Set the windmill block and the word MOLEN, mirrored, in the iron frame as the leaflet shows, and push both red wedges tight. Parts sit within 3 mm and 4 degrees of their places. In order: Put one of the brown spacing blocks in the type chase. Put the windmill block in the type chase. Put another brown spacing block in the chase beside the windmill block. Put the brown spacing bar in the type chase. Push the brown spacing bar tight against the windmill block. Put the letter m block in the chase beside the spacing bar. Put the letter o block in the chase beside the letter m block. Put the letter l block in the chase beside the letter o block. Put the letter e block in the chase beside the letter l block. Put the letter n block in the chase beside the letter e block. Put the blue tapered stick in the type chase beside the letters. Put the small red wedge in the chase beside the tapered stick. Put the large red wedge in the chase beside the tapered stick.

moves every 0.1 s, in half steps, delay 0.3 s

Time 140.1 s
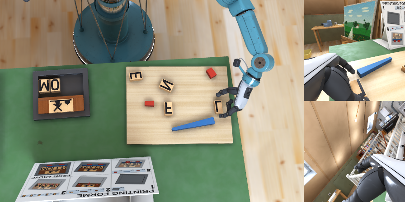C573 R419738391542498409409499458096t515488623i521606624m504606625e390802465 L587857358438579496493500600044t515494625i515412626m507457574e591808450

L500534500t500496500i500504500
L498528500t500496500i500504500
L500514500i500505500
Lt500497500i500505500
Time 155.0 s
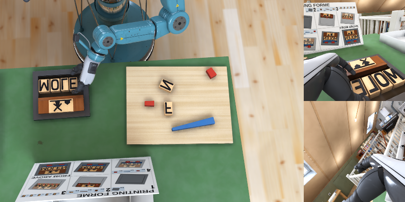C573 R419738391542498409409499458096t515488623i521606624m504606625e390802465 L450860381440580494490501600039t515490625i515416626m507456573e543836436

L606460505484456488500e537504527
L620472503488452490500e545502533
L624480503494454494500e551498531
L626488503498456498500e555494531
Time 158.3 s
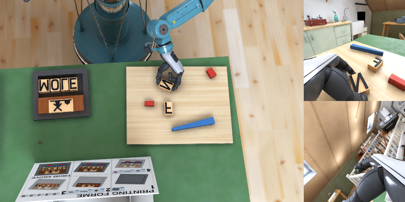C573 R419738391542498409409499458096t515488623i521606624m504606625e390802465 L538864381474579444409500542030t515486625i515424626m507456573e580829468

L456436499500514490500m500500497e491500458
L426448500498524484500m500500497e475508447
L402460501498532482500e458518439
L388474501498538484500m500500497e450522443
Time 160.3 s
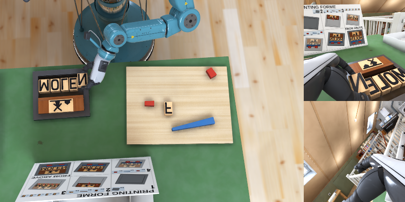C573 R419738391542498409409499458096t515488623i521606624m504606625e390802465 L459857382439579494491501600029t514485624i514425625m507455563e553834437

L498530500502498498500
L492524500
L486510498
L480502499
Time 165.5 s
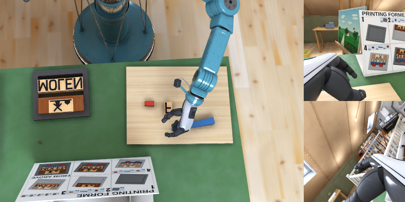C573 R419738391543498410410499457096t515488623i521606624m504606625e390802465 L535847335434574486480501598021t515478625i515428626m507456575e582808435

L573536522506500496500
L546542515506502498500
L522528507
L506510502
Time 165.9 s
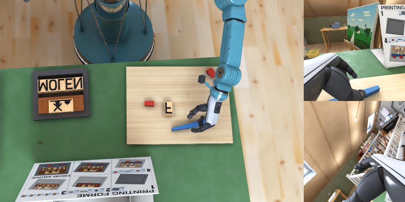C573 R419738391543498410410499457096t515488623i521606624m504606625e390802465 L561853340440578484477502597021t515478625i515428626m507456575e589804442

hold
hold
L500502500t500496500i500504500
L500506500t500494500i500506500
L500520500i500506500
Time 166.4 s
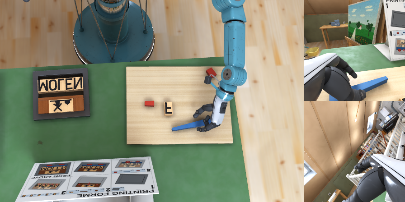C573 R419738391542498409409499458096t515488623i521606624m504606625e390802465 L565857342440579487478500598021t515478625i515428626m507456575e588807443

L500530500t500495500i500506500
L500526500t500495500i500506500
L500512500i500506500
L500504500t500496500i501507500
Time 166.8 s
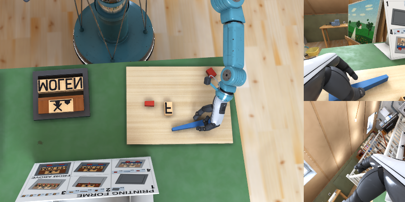C573 R419738391542498409409499458096t515488623i521606624m504606625e390802465 L565859342440579487478500598013t515473625i515433626m507456575e587808442

Lt500498499i501504499
Lt500494498i501507497m500500498
Lt500490497i501510496m500500497
Lt501489497m500500497
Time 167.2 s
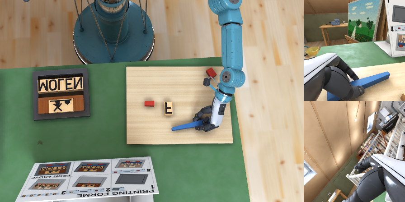C573 R419738391542498409409499458096t515488623i521606624m504606625e390802465 L565863342440579487478500598007t515470625i515439626m507456575e586810442

Lt501489497i502510497m500500497
L500496500m500500497
L500474500m500500497e516476504
L496450498
L474440495m500500497
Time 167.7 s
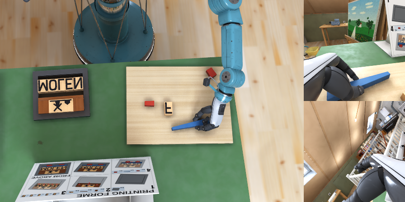C573 R419738391542498409409499458096t515488623i521606624m504606625e390802465 L565863342440579487478500598006t515469624i516440625m507456571e586810442

L444444488
L411456480500502500500m500500497
L389468479
L378476483500502500500m500500497
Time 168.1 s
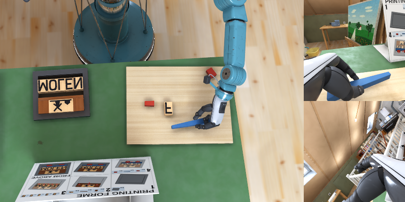C573 R419738391542498409409499458096t515488623i521606624m504606625e390802465 L564856342440579486478500598006t515469624i516440625m507456569e590804442

L374482489
L372486495500502500500
L372490501i501510497m500499499
L372492511
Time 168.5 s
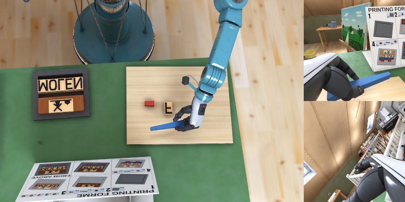C573 R419738391542498409409499458096t515488623i521606624m504606625e390802465 L541847337440579487479500598006t515469624i516440625m507456565e587801436

L372494519500502500500
L375498529
L377500537498502502500
L381502547498504502500
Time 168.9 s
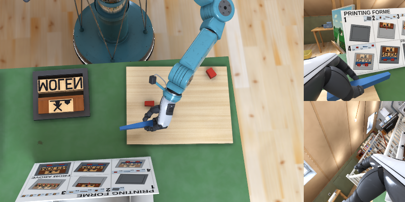C573 R419738391542498409409499458096t515488623i521606624m504606625e390802465 L514845338440579488480500598006t515469624i516440625m507455563e576810430

L385502557
L390504565500502500500
L394508571
L400510579502502500500e438534510
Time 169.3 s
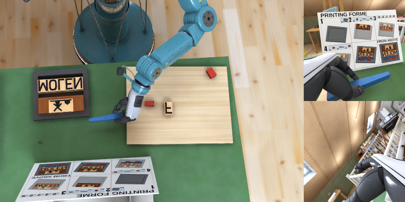C573 R419738391542498409409499458096t515488623i521606624m504606625e390802465 L487845345439579489482500598006t515469624i516440625m507455563e563820427

L404514585502504500500e442532516
L410516590e441534524
L416520594500502500500e441536530
L426524592500502500500e447534533
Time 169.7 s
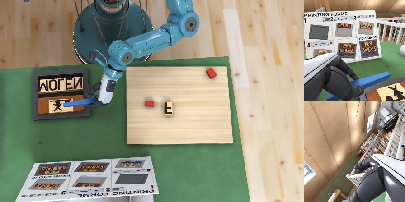C573 R419738391542498409409499458096t515488623i521606624m504606625e390802465 L464846360439579490483500599006t515469624i516440625m507455563e549829428

L436530584e455530537
L454538563500502500500e469522535
L471540543e485516528
L487528522
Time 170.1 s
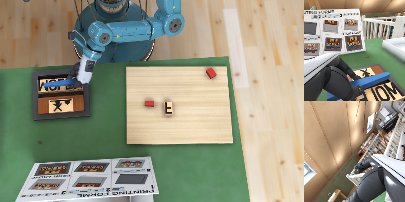C573 R419738391542498409409499458096t515488623i521606624m504606625e390802465 L446850380439579491485500599006t515469624i516440625m507455563e537836434

L496510506
hold
hold
L502504502
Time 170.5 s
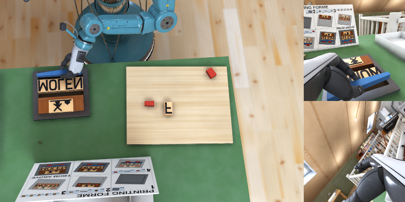C573 R419738391542498409409499458096t515488623i521606624m504606625e390802465 L439857390439579491485500599006t515469624i516440625m507455563e532840440

L502508502502498498500
L502514502t502489497
L500516500
L500514494
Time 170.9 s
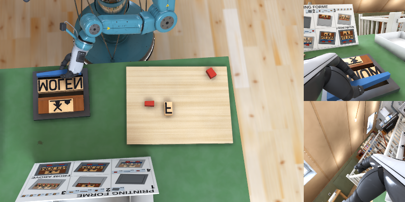C573 R419738391542498409409499458096t515488623i521606624m504606625e390802465 L439858390439579491486500599006t515469624i516440625m507455563e532840440

L502506486
L501500478
L503500474
L503500476
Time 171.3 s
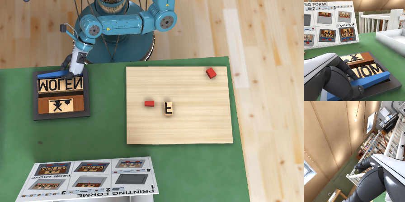C573 R419738391542498409409499458096t515488623i521606624m504606625e390802465 L439861390440580491485499599006t516469624i516440625m507455563e532841441

L501500480
L502500486
L500500490
hold
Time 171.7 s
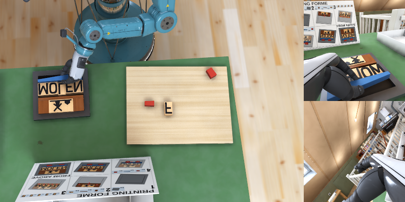C573 R419738391542498409409499458096t515488623i521606624m504606625e390802465 L440861385440580491485499599006t516469624i516440625m507455563e532839439

L500500500
L500496506
L500492508
L498490516500504500500
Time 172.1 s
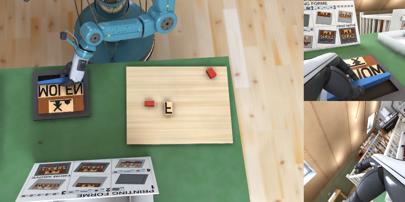C573 R419738391542498409409499458096t515488623i521606624m504606625e390802465 L440861383440579491485499599007t516469624i516441625m507455563e532839438

L497492520500510500500
L498498518500512500500
L498500514500512500500
L500502508500508500500
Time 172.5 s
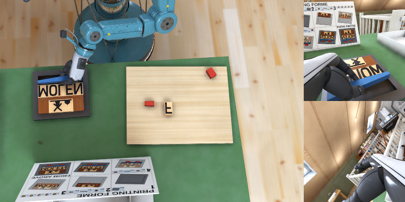C573 R419738391542498409409499458096t515488623i521606624m504606625e390802465 L440860384440580491485499599006t516469624i516440625m507455563e532839439

hold
hold
hold
L498508500500502500500
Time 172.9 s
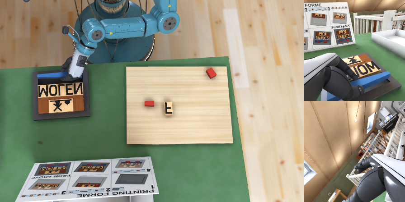C573 R419738391542498409409499458096t515488623i521606624m504606625e390802465 L440859388440580496493499600006t516469624i516440625m507455563e535839438

L498518498500504498500e504496494
L498520498500502494500
L498514500500500494500
L498510502500500496500
L500506500
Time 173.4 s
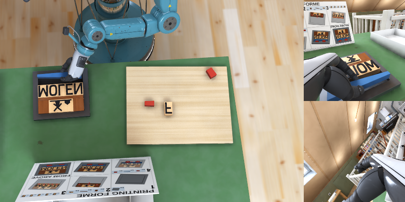C573 R419738391542498409409499458096t515488623i521606624m504606625e390802465 L439861388440580497495499600006t516469624i516440625m507455563e535839438

hold
L500502500
L500502500
hold
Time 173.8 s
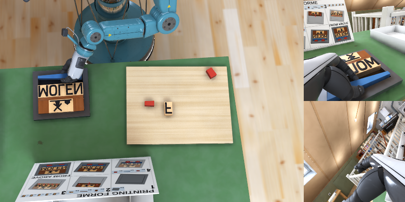C573 R419738391542498409409499458096t515488623i521606624m504606625e390802465 L439863388442582497495500600006t516469624i516440625m507455563e534839438

Lt500492498i501507498
Lt500497499i500502499
L500500500t500501500i500499500
Lt500502500i500499500
L500502500t500503500i500499500
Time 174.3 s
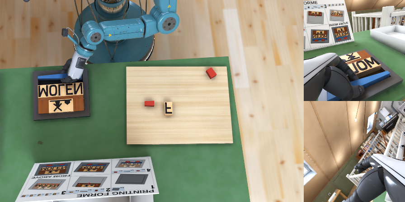C573 R419738391542498409409499458096t515488623i521606624m504606625e390802465 L439863388442582498495500600007t516469624i516440626m507455563e534839438

L500500502t500503500i500498500
L498498502498500498500t500505500i500496500
L498494504484500492500t499505500i500497500
L496492506470500485500t500503500i500497500m500500502
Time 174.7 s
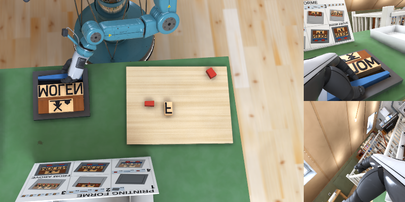C573 R419738391542498409409499458096t515488623i521606624m504606625e390802465 L439864388442582498495500600009t517470624i515438626m507455563e534839438

L496492508463498481500t499499500m500501505
L496492508461496479500m500502507
L496492508461494479500
L496494506464494483500m499502504e482504506
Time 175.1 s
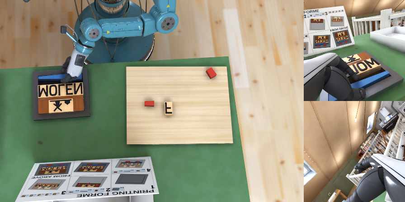C573 R419738391542498409409499458096t515488623i521606624m504606625e390802465 L439863389447584488496511599016t516475624i515434626m507455563e533839439

L498498498476496491500m499501503
L502500486m500500502
L501504480500500498500m500499502
L501504480
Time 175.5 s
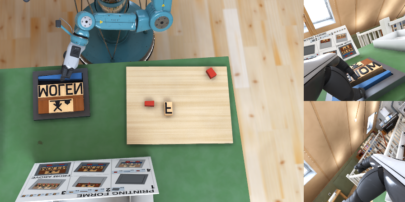C573 R419738391542498409409499458096t515488623i521606624m504606625e390802465 L439861389461584463496539592014t516474624i516433626m507457570e529841441

L502504484
L502504484m500499501
L502502486
L502500490
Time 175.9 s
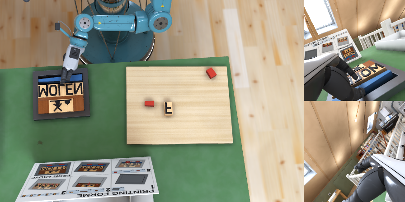C573 R419738391542498409409499458096t515488623i521606624m504606625e390802465 L439861386462583460496542591014t516474624i516433626m506457573e528840440

hold
L500500500t499499500
L500498508
L498492514t499498500
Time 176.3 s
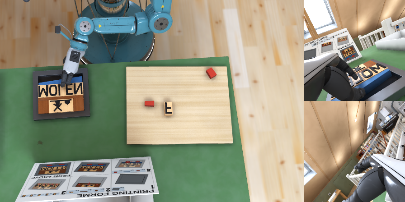C573 R419738391542498409409499458096t515488623i521606624m504606625e390802465 L439862383462583460496542591015t516475624i516433626m506457574e529840439

L498476514
L498462510
L500472506
hold
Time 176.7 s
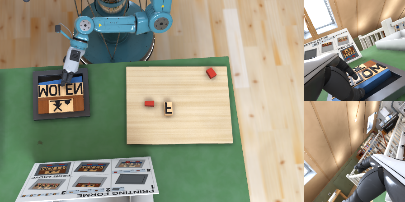C573 R419738391542498409409499458096t515488623i521606624m504606625e390802465 L439861384463583460496542591014t515474624i516433626m506456574e529840440

Lt500501500
hold
L502496498500498502500t500503500i499498500
L520474493500490506500t500508500i499492500
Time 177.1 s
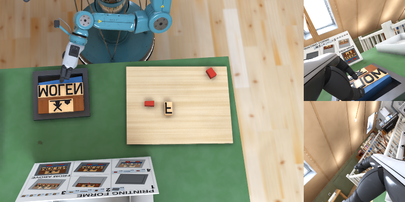C573 R419738391542498409409499458096t515488623i521606624m504606625e390802465 L439856386462583460496542591013t515473624i516433626m506456574e528840439

L542452489502480510500t500513500i499487500e512498496
L568452482504466516500i500489500e520502503
L585466476505456522500e522508515
L595480473507452524500e525510521
L599486473509450522500e521508519
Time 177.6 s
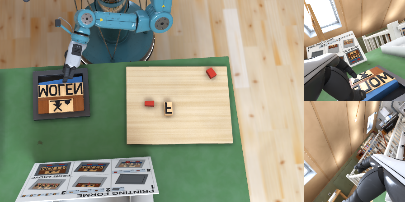C573 R419738391542498409409499458096t515488623i521606624m504606625e390802465 L444851385462582457488541590025t515481624i515425626m506456574e530840439

L599492471508448518500e512508518
L599496471510448516500e506506514
L599500471510446516500e504504510
L599504469510446518500e502502508
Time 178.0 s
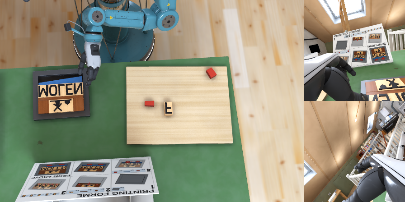C573 R419738391543498410409499457096t515488623i521606624m504606625e390802465 L463845379464578449452532582034t515487624i515419626m506456574e535841443

L599506469508446518500e490508516
L599510471508446516500e473516529
L599516471508446514500e473512521
L597522471506448514500e484502504
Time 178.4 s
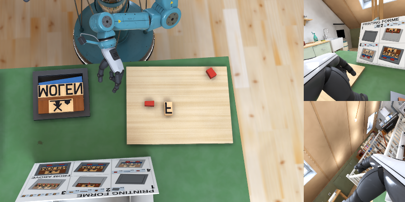C573 R419738391543498410409499457096t515488623i521606624m504606625e390802465 L485844373475578443422518559034t515487624i515419626m506456574e536842445

L591528472502450512500e494498496
L579536476500454508500e496498496
L558544484498466504500e498502502
L534546491498480502500e500504508
